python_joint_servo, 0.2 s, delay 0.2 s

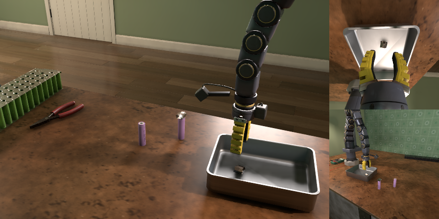R joints 17 14 8 29 -29 8 1, 346 -132 87, 0 0 -100, -2 -100 0, 40. Camera 237 513 486, 37 -81 -45, -91 -42 0
arm.servo_j([0.290, 0.250, 0.140, 0.500, -0.514, 0.141, 0.013])
arm.gripper.move(0.040)

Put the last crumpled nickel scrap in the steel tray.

arm.servo_j([0.212, 0.242, 0.219, 0.442, -0.534, 0.222, -0.112])
arm.gripper.move(0.038)
